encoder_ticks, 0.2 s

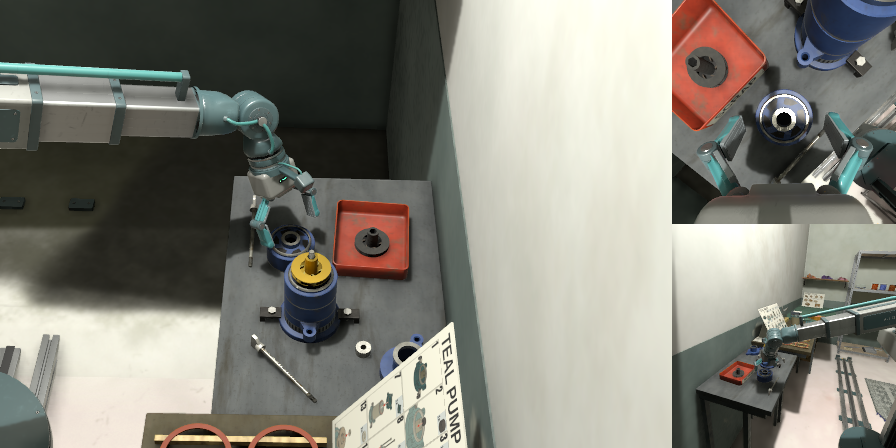R joints -19 74 102 102 -25 -65 -107, 721 136 27, 29 -30 -91, -71 -70 0, 96. Torso joints 706. Base. Camera 745 -977 1252, 3 68 -73, 100 0 4
1836,2890,102,102,1768,1310,829,96,706,0,0,2048

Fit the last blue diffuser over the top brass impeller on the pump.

1837,2889,102,102,1769,1312,829,96,706,0,0,2048
